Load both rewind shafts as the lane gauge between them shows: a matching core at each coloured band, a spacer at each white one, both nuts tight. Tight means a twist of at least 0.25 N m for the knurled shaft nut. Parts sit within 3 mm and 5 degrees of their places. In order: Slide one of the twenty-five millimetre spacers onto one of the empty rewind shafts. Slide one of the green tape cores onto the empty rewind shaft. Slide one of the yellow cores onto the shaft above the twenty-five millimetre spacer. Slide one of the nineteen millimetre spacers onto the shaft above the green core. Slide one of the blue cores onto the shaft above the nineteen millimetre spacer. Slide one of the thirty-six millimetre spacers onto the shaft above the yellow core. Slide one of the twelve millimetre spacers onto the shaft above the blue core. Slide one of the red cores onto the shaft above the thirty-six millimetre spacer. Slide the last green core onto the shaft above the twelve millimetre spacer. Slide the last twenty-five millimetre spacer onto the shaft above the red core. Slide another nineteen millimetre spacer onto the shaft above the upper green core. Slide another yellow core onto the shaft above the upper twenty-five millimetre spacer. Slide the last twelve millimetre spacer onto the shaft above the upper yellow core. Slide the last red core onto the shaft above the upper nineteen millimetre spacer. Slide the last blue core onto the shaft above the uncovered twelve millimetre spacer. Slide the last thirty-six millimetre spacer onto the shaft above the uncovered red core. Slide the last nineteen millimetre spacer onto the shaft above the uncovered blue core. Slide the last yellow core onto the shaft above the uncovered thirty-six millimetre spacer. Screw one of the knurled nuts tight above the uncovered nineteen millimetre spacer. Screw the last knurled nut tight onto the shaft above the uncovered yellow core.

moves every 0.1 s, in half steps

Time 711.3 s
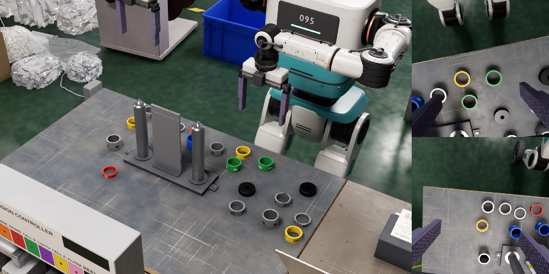C538 R446722664500600500582500443128e519643648 L544753598500600500582500443128e608687560

hold
R500494500 L500494500
R500480500e500482500 L500480500e500482500
R500466500e500464500 L500466500e500464500
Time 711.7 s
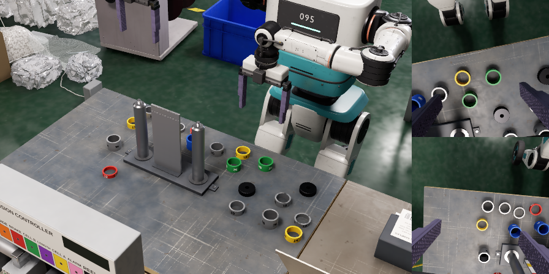C538 R446719664500600500582500443128e519642648 L543750598500600500582500443128e608685560

R500462500e498458499 L500462500e500460500
R500470500e498466499 L500470500e500468500
R500486500 L500486500
hold
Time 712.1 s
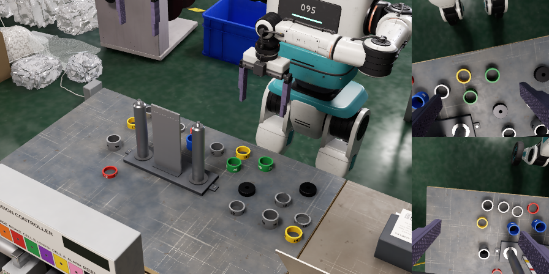C538 R446714664500600500582500443128e519635648 L544745598500600500582500443128e608679560

hold
hold
L500498500
hold
B507500491
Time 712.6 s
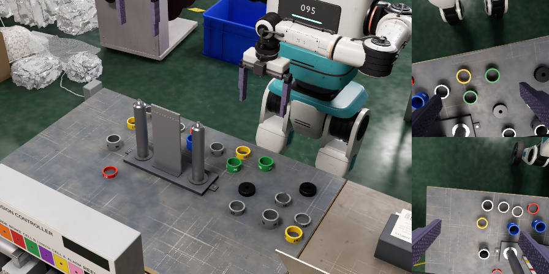C538 R446714664500600500582500443128e519635648 L544744598500600500582500443128e608679560

B521500475
R496502499 B534499460
B540498453
R497502501 L496502500 B536498457
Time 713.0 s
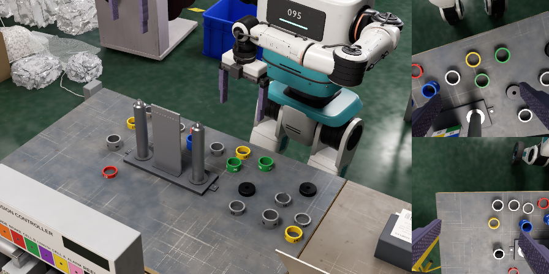C538 R436714671500600500575500433128e508635646 L525745594500600500575500433128e588679549

B523499472
L505498503
R505496498
hold
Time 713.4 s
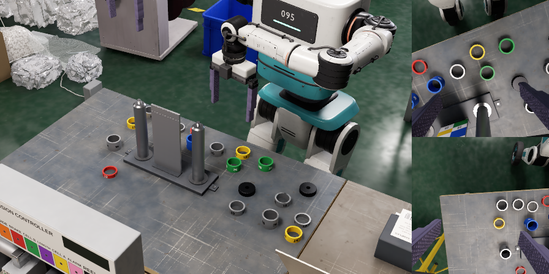C538 R435714674500600500572500431128e503635646 L521744594500600500572500431128e578679545

hold
hold
hold
hold
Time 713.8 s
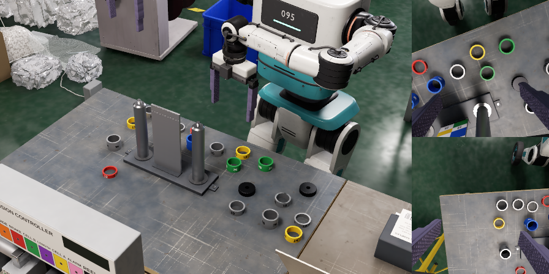C538 R435714674500600500572500431128e504635646 L521745594500600500572500431128e578679545

R488502510505496503495 L500500500503502499495
R473508522511488508500 L499502502504506500500
R449514541524478515500 L500502504509512500500
R428518560537468519500e480528483 L503500508513518500500
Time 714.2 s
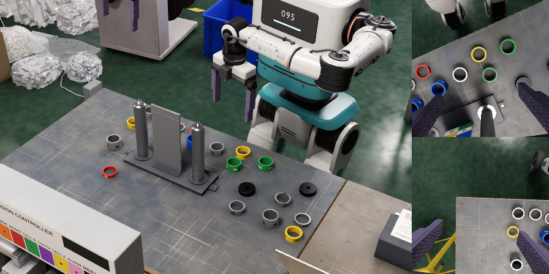C538 R426716681491599513580515442123e502637644 L521745594500600505567504426123e579680544

R406522577552456521495e474542475 L504500509521526499495
R393524589564446520500e471556469 L502502513524532501500
R393518589570442516495 L502502513527536505495
R399512581573442511500 L503502515529542509500
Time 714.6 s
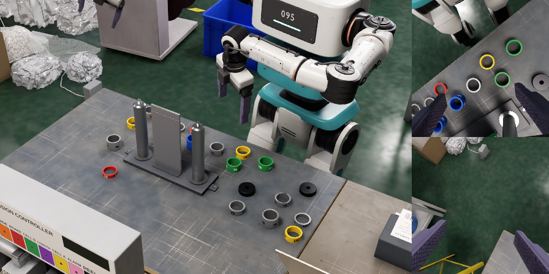C538 R404721699467581549590542493113e495649639 L522745597502597524546521414113e583686541

R409508570576442506495 L506502514532544512495
R419506561579444500500 L504500513532544517500
R429502551579446496495 L502500513532544521495
R437500539577446490500 L504502513530544525500
